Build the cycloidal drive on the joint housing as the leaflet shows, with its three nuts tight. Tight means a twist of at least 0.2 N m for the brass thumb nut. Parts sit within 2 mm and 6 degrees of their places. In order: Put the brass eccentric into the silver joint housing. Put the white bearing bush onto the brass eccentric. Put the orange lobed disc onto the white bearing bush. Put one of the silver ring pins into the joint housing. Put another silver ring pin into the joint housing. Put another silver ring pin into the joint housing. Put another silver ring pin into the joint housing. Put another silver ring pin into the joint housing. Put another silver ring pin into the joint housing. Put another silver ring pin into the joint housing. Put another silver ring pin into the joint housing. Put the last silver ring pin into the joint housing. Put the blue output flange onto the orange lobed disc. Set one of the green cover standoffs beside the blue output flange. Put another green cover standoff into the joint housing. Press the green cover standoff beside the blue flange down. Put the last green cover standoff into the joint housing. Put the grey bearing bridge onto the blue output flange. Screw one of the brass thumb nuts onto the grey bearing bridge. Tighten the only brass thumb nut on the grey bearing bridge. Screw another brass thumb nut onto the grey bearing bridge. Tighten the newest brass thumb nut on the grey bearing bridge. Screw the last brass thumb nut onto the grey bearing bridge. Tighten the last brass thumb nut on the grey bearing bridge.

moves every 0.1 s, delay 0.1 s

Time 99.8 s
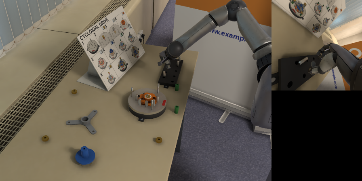C538 R542709570513597521453487588017t514518591i514557592m505537562r492534555e609625547

R500502497509476491500t500504500
R500502497509476491500t500501500i500498500
R500503497509475491500t500501500i500499500
R500503498508475491500t500501500
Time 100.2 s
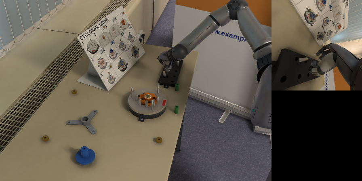C538 R542710570515592536428485568014t514520591i514556592m505536562r492534555e610623546

R501504498509475491500t501502500i500501500
R501504498509476491500
R501504498508476492500
R501504498508477492500t500501500
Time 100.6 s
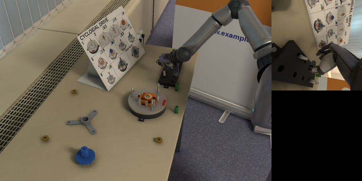C538 R542711570512586550410489541013t515521591i514557592m505536562r492534555e611622546

R501505498508478492500
R501507498508479492500
R501508498507480493500
R501511498506483494500
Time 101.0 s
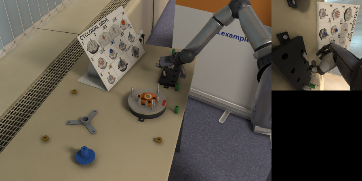C538 R542713570505580560401495515012t514522591i514557592m505536562r492534555e612622546

R501515499505485495500
R501520499503490496500e498515508
R501522499
R500517499
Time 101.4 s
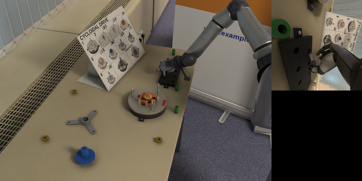C538 R542720570501577564400500501012t514522591i514557592m505536562r492534555e611626549

R500509499
hold
Rt500502500i500497500
Rt500505500i500495500
